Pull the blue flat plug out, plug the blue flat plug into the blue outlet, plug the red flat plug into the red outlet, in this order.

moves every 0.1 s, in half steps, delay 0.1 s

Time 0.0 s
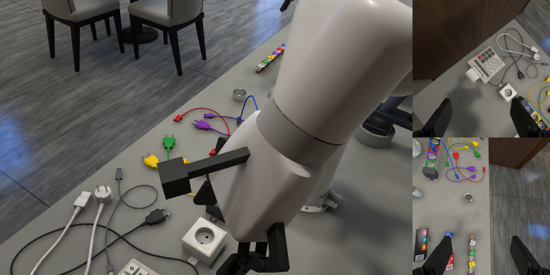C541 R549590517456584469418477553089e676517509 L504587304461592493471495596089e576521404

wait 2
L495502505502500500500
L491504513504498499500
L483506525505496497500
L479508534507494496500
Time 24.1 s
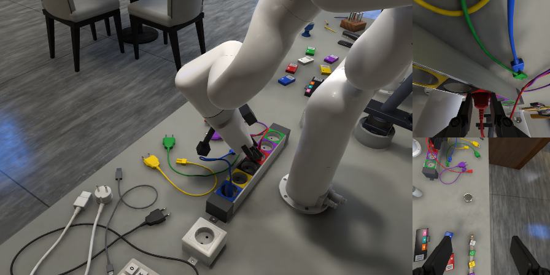C541 R549590517456584469418477553089e676517509 L533642402556582512480499598034e570518369

L500494500
L494474499
L484452502
L465442525499506502500
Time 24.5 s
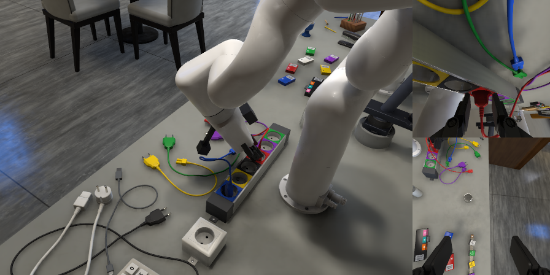C541 R549590517456584469418477553089e676517509 L532641402556582512480499598036e572518368

L453446552499512504500
L445468579498516509500
L444494593498518511500
L453526597498520511500
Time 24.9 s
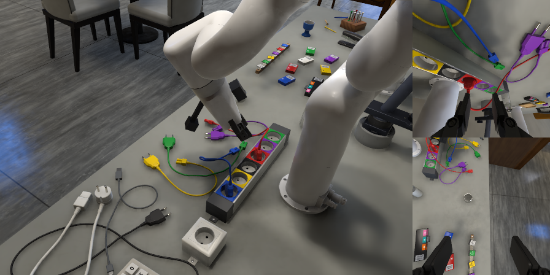C541 R549590517456584469418477553089e676517509 L523631411553584508486499599036e570518369

L461544587500518510500
L476548565500514508500
L485536543502508508500
L495522522501504504500
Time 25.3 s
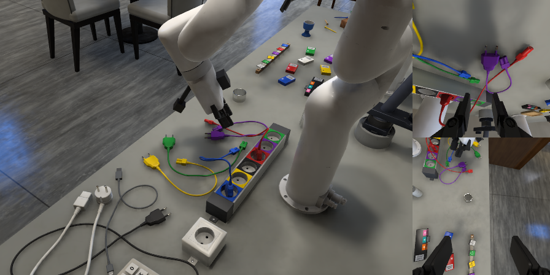C541 R549590517456584469418477553089e676517509 L515638429548588500500500600036e555517386

hold
hold
hold
hold
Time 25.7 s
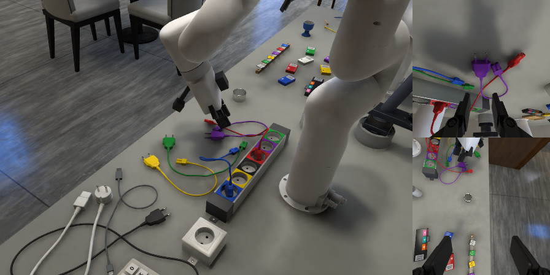C541 R549590517456584469418477553089e676517509 L515640431547588499501500600036e555517387

hold
L500500498
hold
L500498498
hold
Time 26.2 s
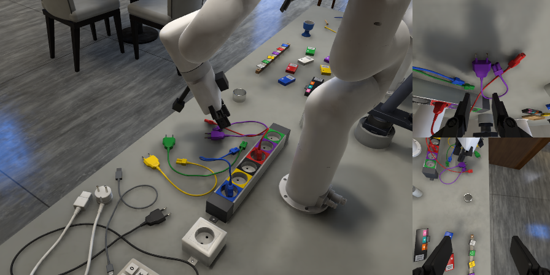C541 R549590517456584469418477553089e676517509 L515640431547588500501500600036e555517386

hold
hold
L500518500500500500496
L502536501
L508550500500500500500
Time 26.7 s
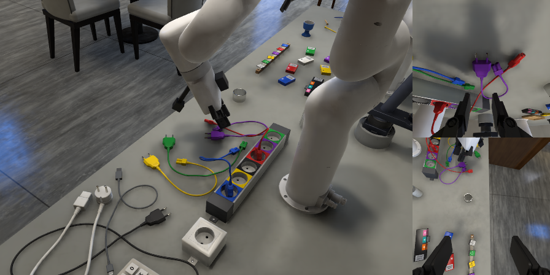C541 R549590517456584469418477553089e676517509 L514641431547588500501500600036e554517387

L504552501
L504546499
L502534500
L500516500
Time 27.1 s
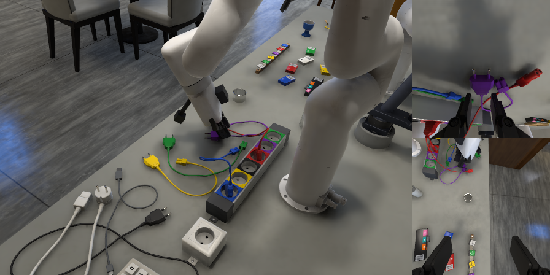C541 R549590517456584469418477553089e676517509 L516651430547588500501500600032e549519393

hold
hold
L500500500500500500468
hold
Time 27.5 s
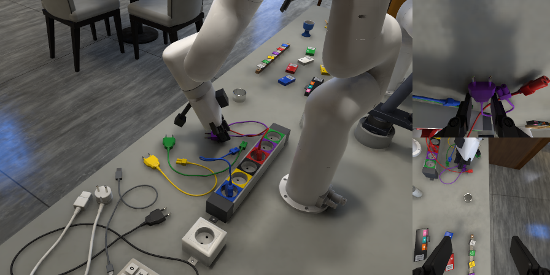C541 R549590517456584469418477553089e676517509 L516653431547588500501500600032e548519395

hold
hold
hold
hold
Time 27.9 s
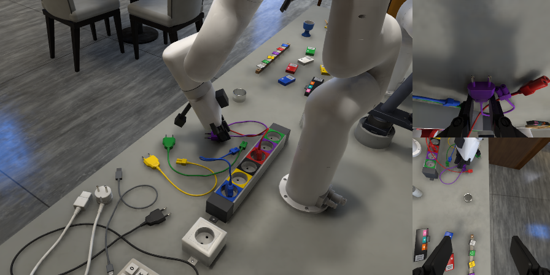C541 R549590517456584469418477553089e676517509 L516653431547588500501500600026e548519395

L499500504
L496498519500502500500
L493498539500506500500
L490498552500508500500
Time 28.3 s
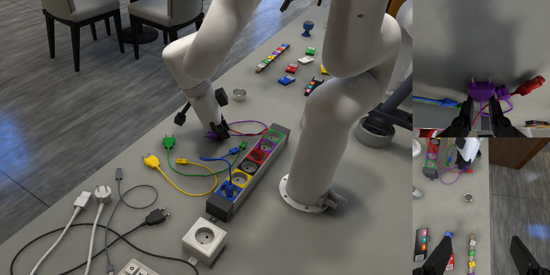C541 R549590517456584469418477553089e676517509 L515653433547588500502500600025e548520395

L490500552500508500500
L488500544500510500500
L485500532500516502500
L483500514500520502500
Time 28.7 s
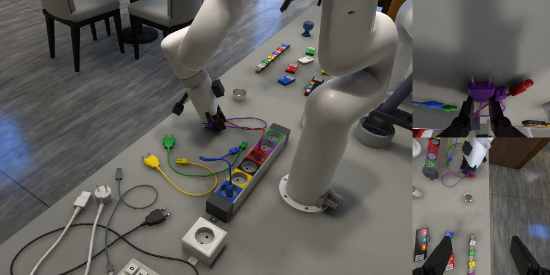C541 R549590517456584469418477553089e676517509 L513653442547588496508500600025e545522401

L484500500500522500500
L483500490500524500500
L483500490500524500500
L483500490500524500500
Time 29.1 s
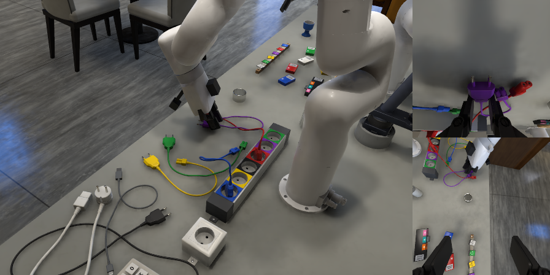C541 R549590517456584469418477553089e676517509 L509653442545589489524500597025e543523404

L483500490498524500500
L486500491498520500500
L488500495500516500500
L493500496
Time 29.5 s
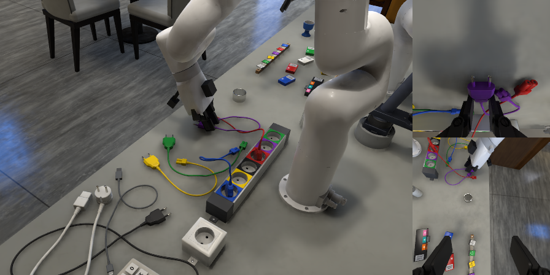C541 R549590517456584469418477553089e676517509 L506653441543588482539500592025e542524405

hold
hold
hold
hold
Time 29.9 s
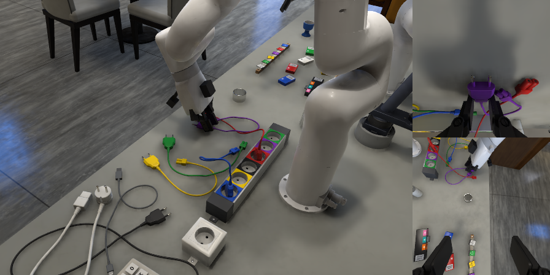C541 R549590517456584469418477553089e676517509 L506653440543589481541500591025e541524406

hold
L500500502
hold
L500500502
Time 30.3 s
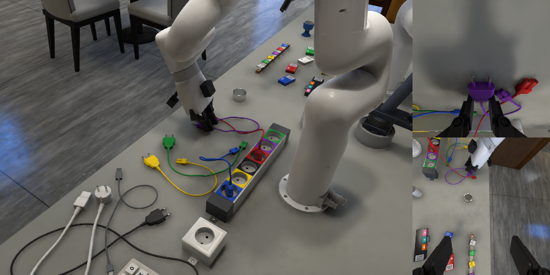C541 R549590517456584469418477553089e676517509 L506653440543589481541500591025e541524406

hold
hold
L500500500500500500513
hold
hold
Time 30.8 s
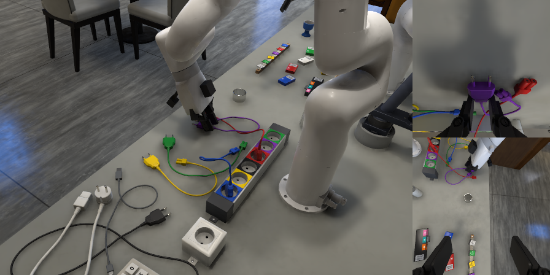C541 R549590517456584469418477553089e676517509 L506653440543589481541500591025e541524406

hold
hold
hold
L498486500
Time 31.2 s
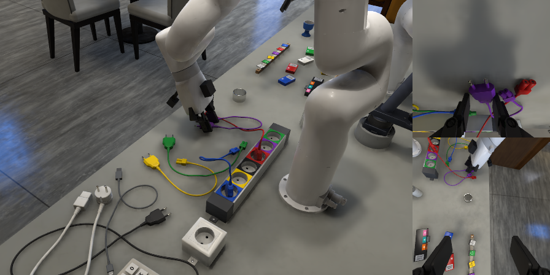C541 R549590517456584469418477553089e676517509 L506653440543589481541500591038e541524406

L495464503
L489434507
L487410505500500500503
L487394507500500500532
